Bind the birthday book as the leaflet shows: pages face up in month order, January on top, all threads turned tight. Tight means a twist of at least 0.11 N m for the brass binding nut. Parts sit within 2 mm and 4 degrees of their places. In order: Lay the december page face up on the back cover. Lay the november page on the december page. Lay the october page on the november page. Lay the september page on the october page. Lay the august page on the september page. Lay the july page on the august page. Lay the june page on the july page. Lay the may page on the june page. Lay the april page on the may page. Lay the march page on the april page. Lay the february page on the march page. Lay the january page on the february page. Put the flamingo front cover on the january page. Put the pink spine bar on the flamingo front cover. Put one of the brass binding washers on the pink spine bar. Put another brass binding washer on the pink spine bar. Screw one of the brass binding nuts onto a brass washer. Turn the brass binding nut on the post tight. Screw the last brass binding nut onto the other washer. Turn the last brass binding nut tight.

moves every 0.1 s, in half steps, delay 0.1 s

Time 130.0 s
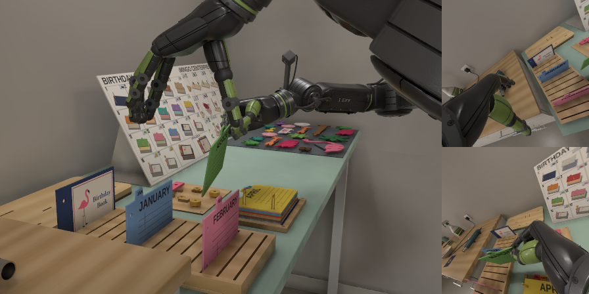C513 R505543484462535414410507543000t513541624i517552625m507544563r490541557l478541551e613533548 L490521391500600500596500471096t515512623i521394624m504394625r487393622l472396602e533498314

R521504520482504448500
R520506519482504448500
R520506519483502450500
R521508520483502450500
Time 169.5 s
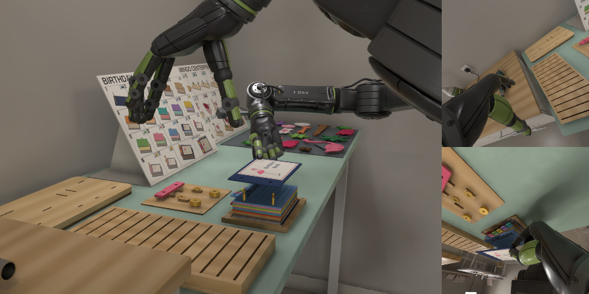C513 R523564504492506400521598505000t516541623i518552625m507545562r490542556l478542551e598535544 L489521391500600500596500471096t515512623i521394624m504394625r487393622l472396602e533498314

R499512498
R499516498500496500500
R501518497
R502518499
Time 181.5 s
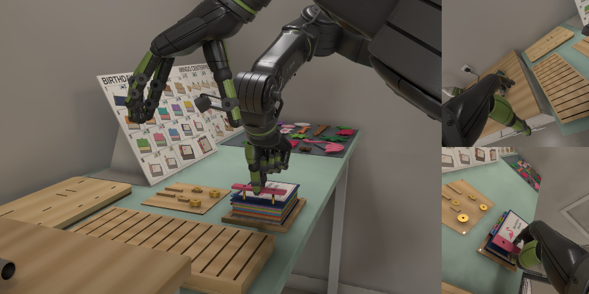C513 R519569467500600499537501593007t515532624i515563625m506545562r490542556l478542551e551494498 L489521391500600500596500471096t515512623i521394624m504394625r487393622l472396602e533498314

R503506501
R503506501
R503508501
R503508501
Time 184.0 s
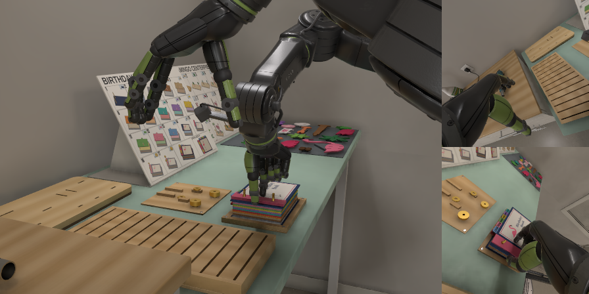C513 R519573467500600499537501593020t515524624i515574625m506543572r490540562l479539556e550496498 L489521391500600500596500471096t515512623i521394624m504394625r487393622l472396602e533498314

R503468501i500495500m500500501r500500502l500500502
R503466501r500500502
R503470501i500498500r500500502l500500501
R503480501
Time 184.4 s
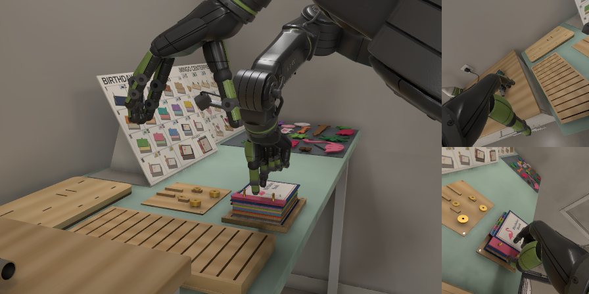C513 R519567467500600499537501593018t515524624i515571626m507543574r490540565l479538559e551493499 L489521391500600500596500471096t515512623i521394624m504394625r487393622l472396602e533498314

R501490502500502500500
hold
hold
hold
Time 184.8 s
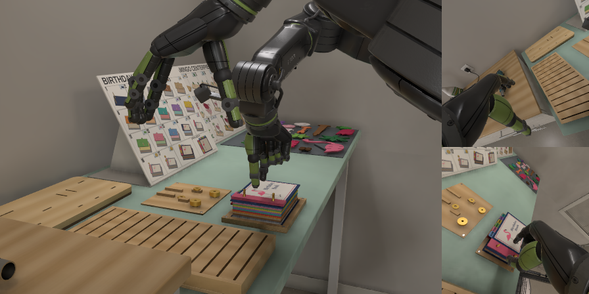C513 R519564467500600499538501593018t515524624i515570626m507543574r490540566l478539559e552491499 L489521391500600500596500471096t515512623i521394624m504394625r487393622l472396602e533498314

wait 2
Rt500495501i500507501
Rt500483502i500518502
Rt500472500i500529499
Rt500471498i500527497
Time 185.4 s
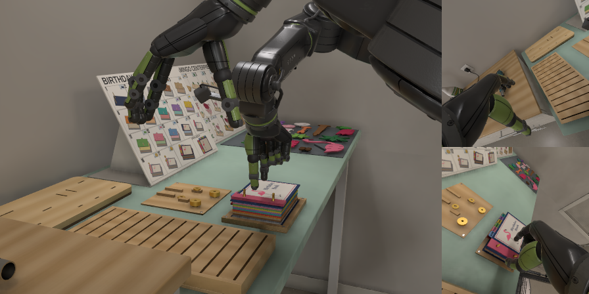C513 R519564467500600499538501593035t515513626i515583627m506543574r490540566l478539559e552491499 L489521391500600500596500471096t515512623i521394624m504394625r487393622l472396602e533498314

Rt500480497
hold
hold
hold
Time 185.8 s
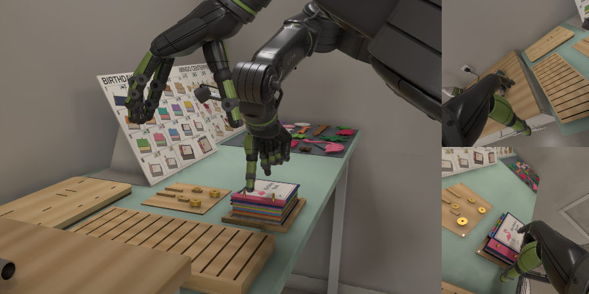C513 R519564467500600499538501593070t515489623i515605624m506543574r490540566l478539559e552491499 L489521391500600500596500471096t515512623i521394624m504394625r487393622l472396602e533498314

R493498513t500512501i500493501
R485498527500498500500t500516500i500489501
R478496538t500514499i500486500
R473496543501496502500t500510493i500487492
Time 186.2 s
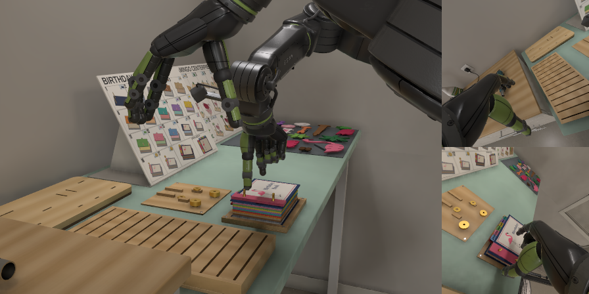C513 R517564470500600499537501593053t515501624i515595625m506543574r490540566l478539559e552492500 L489521391500600500596500471096t515512623i521394624m504394625r487393622l472396602e533498314

R470496544t501511486i501486484
R468496545500498500500t501510485i501489484
R470496544500498500500t501511489i501490491
R471496546501496502500t501511495i501490497
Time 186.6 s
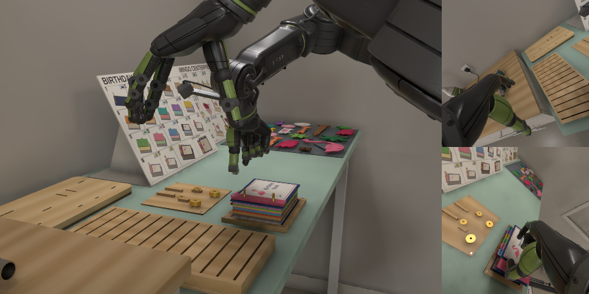C513 R510564480500600499535501594030t516515610i516578609m506543574r490540566l478539559e553492503 L489521391500600500596500471096t515512623i521394624m504394625r487393622l472396602e534498314

R471498546t501509498i501494499
R470502544500498500500t500503499i501495499
R468504545500498500500
R470506544501496502500i500498500
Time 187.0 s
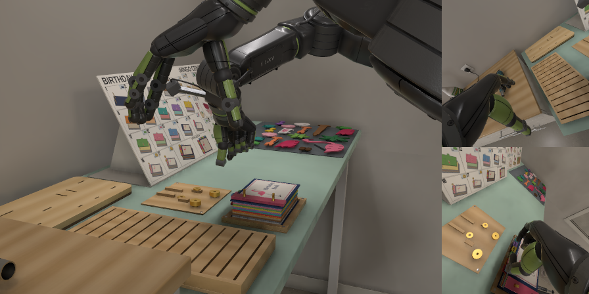C513 R503564490500600499533501594017t517524606i517569607m506543574r490540566l478539559e554494505 L489521391500600500596500471096t515512623i521394624m504394625r487393622l472396602e534498314

R470506544t500502500
R470508544500498500500t501502500
R471510546500498500500t500502499i500496499
R472512543501496502500t500501500i500500501
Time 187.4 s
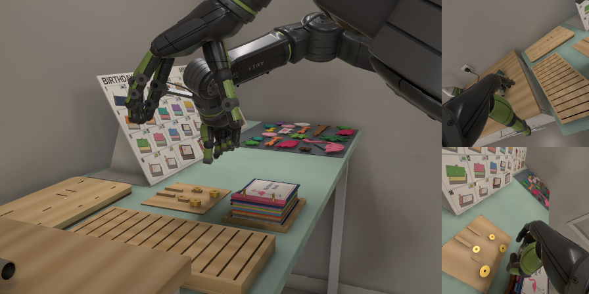C513 R496566498500600500532500595015t517525606i517568607m506543574r490540566l478539559e554496506 L489521391500600500596500471096t515512623i521394624m504394625r487393622l472396602e534498313

R472518541t500503499i500497499
R475528537t500500501i500502501
R479540528501498502500i500501500
R485548518
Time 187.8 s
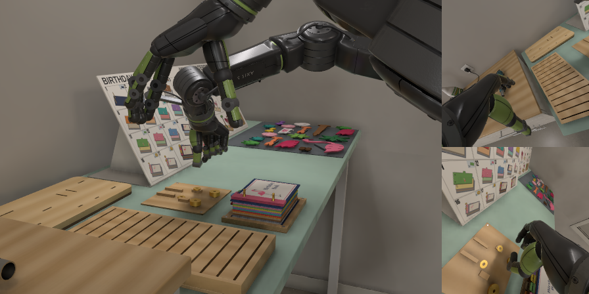C513 R490570507500600500530500595012t517527606i517566607m506543574r490540566l478539559e552501505 L489521391500600500596500471096t515512623i521394624m504394625r487393622l472396602e534498313

R492544509
R497532504498500501500
R501518502
R503508501
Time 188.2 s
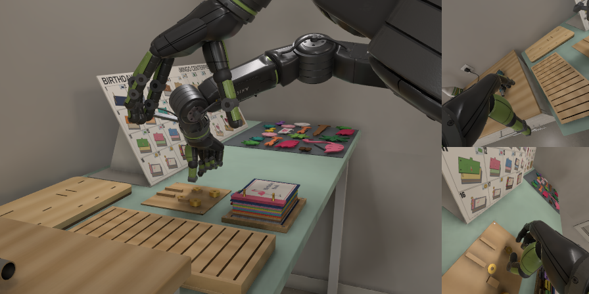C513 R487580510500600499529501596014t517526607i517567608m506543574r490540566l478539559e550508504 L489521391500600500596500471096t515512623i521394624m504394625r487393622l472396602e534498313

hold
hold
hold
R502508499
R502516499
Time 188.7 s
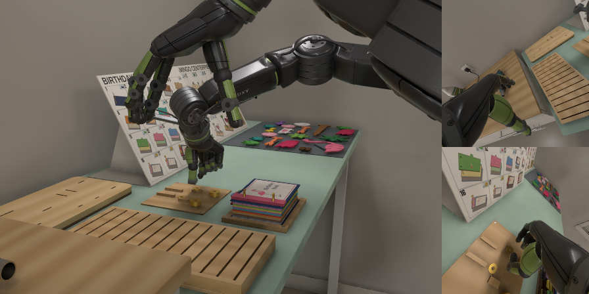C513 R487581510499600499529501596014t517526607i517567608m506543574r490540566l478539559e550509504 L489521391500600500596500471096t515512623i521394624m504394625r487393622l472396602e534498313

R500520500
R501518502e497526499
R503514501
R503510501t500505500i500495500
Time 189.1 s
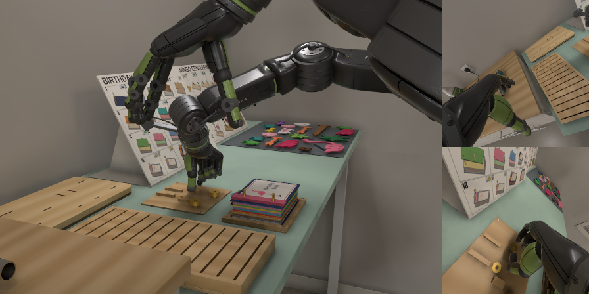C513 R487586509500600499529501596014t517526607i517567608m506543574r490540566l478539559e550512503 L489521391500600500596500471096t515512623i521394624m504394625r487393622l472396602e534498313

hold
R503500501t501504500i501495500
Rt501502500i501495500
Ri500495500
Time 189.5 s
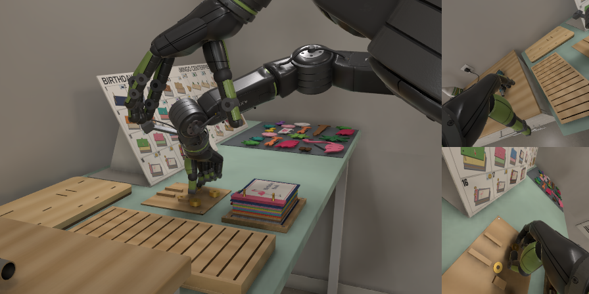C513 R487587509500600499529501596007t517531607i518562608m506543574r490540566l478539559e550514503 L489521391500600500596500471096t515512623i521394624m504394625r487393622l472396602e534498314

Rt500502500i500495500
Rt500500499i500499499
Rt500502498i501498498m500500497r500500497l501501498
R503498501
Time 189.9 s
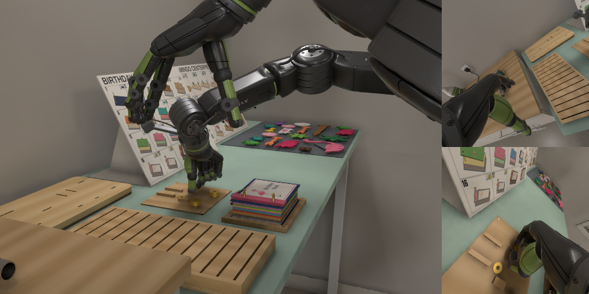C513 R487587509499600499529501596006t518531607i518560608m506543574r490540566l478539559e550514503 L489521391500600500596500471096t515512623i521394624m504394625r487393622l472396602e534498314

R503492501t500504499i500496499m500500497r500500497l501501497
R503482501i500496499m500500497r500500497
R503470498m500500497l500500498
R508462493500498500500t500504498i501496499m500500497r500500497l500500498
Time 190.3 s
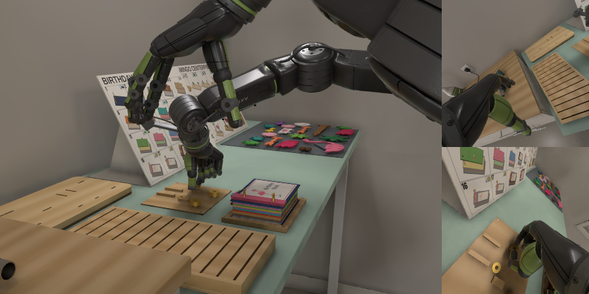C513 R487584509500600499529501596004t518532607i518558607m507544569r490541562l479540556e550513503 L489521391500600500596500471096t515512623i521394624m504394625r487393622l472396602e534498314

R513448486500496500500m500500497l500500498
R521436477500496500500
R533432456500492500500m500501498r500501498l500501498
R546438435500488500500
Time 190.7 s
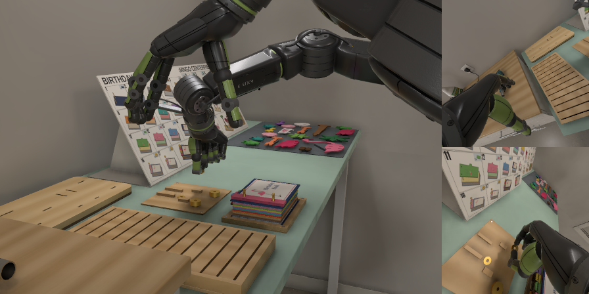C513 R490573505499600500526501596004t518532607i519558608m507544566r490540559l479540554e552505506 L489521391500600500596500471096t515512623i521394624m504394625r487393622l472396602e534498313

R556460420500484500500
R563480412499482498500
R564492409499482498500e499476487
R559492414499484498500e498460471
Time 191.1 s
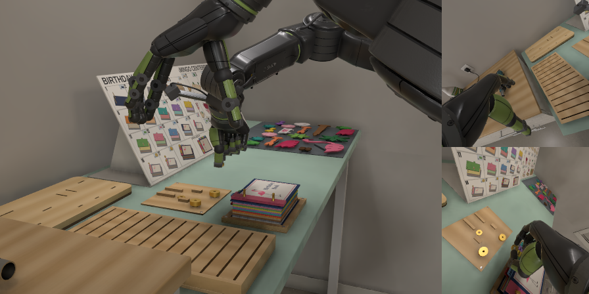C513 R502565487499600500514501599004t518532607i519558608m507545565r490541558l478541552e555496508 L489521391500600500596500471096t515512623i521394624m504394625r487393622l472396602e534498313

R554496424499486498500e496466468
R545502438499488498500
R529514461499492498500
R513524481
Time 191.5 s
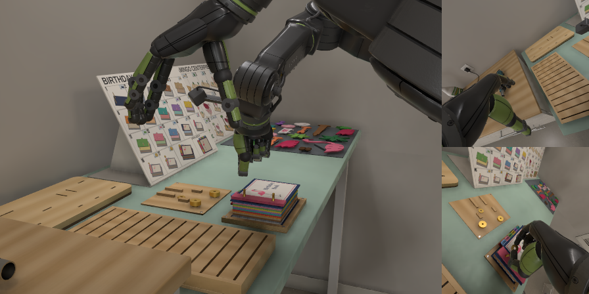C513 R512565471500600500504500600004t518532607i519558608m507545565r490541558l478541552e554490502 L489521390500600500596500471096t515512623i521394624m504394625r487393622l472396602e534498314

R506520494
R503510501498500501500
hold
R503500501
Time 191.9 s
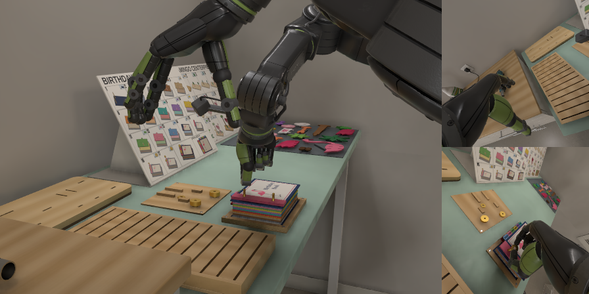C513 R513569470500600499503501600004t518532607i519558608m507545565r490541558l478541552e552492501 L489521391500600500596500471096t515512623i521394624m504394625r487393622l472396602e533498314

hold
hold
hold
R502500503490500503500
R504504507472500511500
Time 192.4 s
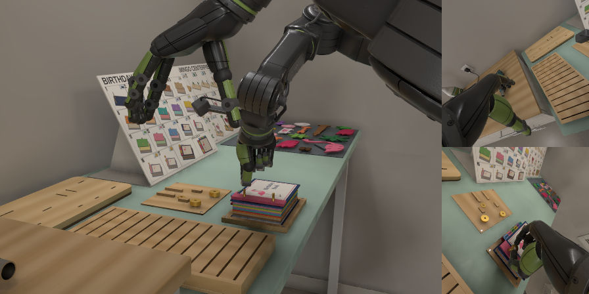C513 R513569470499600498503502600004t518532607i519558608m507545565r490541558l478541552e552492501 L489521391500600500596500471096t515512623i521394624m504394625r487393622l472396602e534498314

R505504509468500513500
R503506505
R503506501
R501506497500500500500
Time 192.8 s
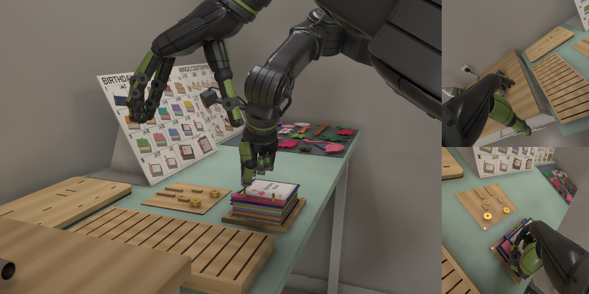C513 R513571470493598483503518598004t518532607i519558608m507545565r490541558l478541552e557494510 L489521391500600500596500471096t515512623i521394624m504394625r487393622l472396602e533498314

R502506499
R503508501
R504508503
R504506503
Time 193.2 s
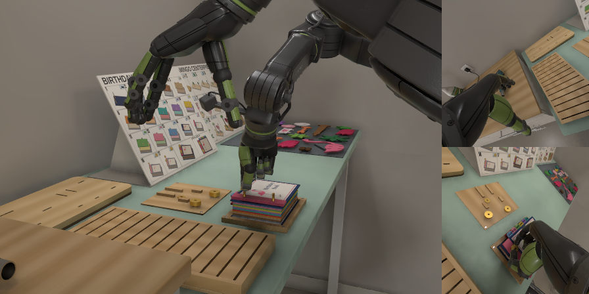C513 R513573470493598483503518598004t518532607i519558608m507545565r490541558l478541552e556495510 L489521391500600500596500472096t515512623i521394624m504394625r487393622l472396602e534498314

R501506502
R503508501
R503508501
R503508501
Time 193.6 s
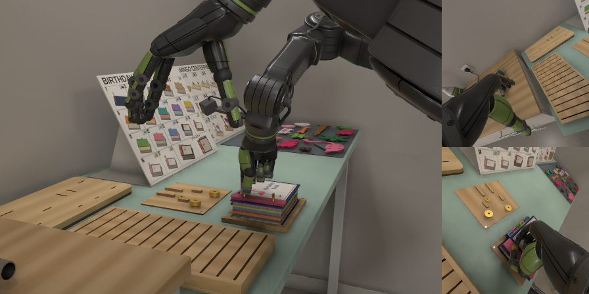C513 R513575470493598483503518598004t518532607i519558608m507545565r490541558l478541552e556496510 L489521391500600500596500471096t515512623i521394624m504394625r487393622l472396602e534498314

R503508501
R503508501
R503496501
Rt501504497i500498501m500500499r500501499
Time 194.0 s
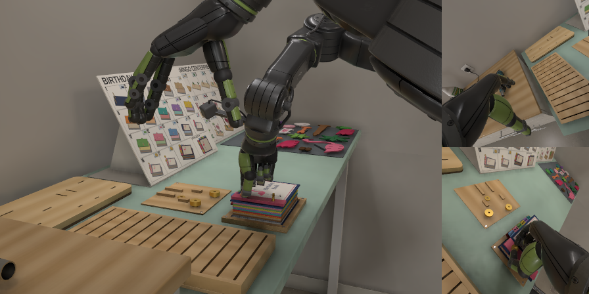C513 R513576470493598483503517598004t518532607i519557606m507545565r490541558l478541552e556497510 L489521391500600500596500471096t515512623i521394624m504394625r487393622l472396602e534498314

hold
hold
hold
hold
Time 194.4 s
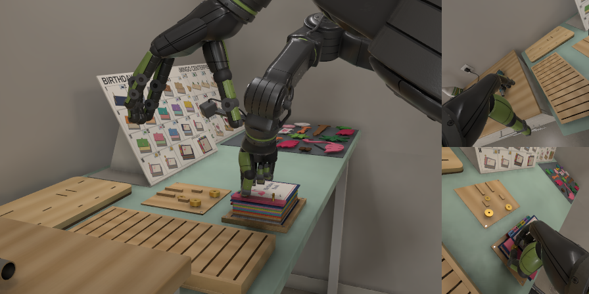C513 R513576470493598483503518598004t519533607i519558608m507545564r490542557l478541552e556496510 L489521391500600500596500471096t515512623i521394624m504394625r487393622l472396602e534498314

Rt500502498i500498499
Rt500501500i500499500
Rt500498500i500502500
Rt500496500i500504500
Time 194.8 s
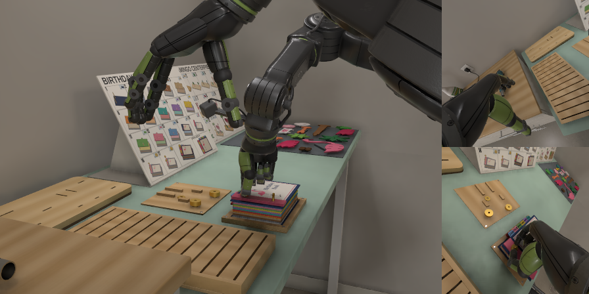C513 R513576470493598483503518598004t519532607i518559608m507545564r490542557l478541552e556496510 L489521391500600500596500471096t515512623i521394624m504394625r487393622l472396602e534498314

Rt500494500i499508500m500500502r500499501l500500501
Rt499497500i499507500m500499505r500499502
Ri499506499m500500506r500499506l501499505
Ri500501499m500500506r500499505
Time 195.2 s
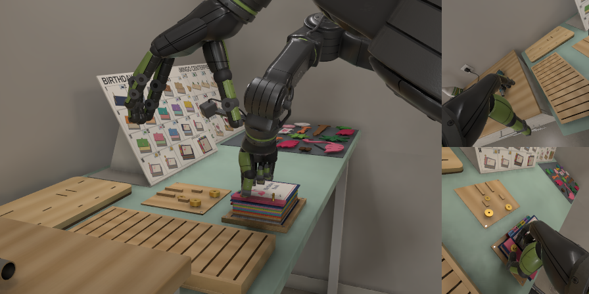C513 R513576470493598483503518598013t519527607i518566608m507544568r490541559l478541553e556496510 L489521391500600500596500471096t515512623i521394624m504394625r487393622l472396602e534498314

R501492502m500500505r500500504l500500503
R501480502t499500499r500500502l500500502
R497466506502496499500r500500502l500500502
R483456519506486499500r500500502l500499502
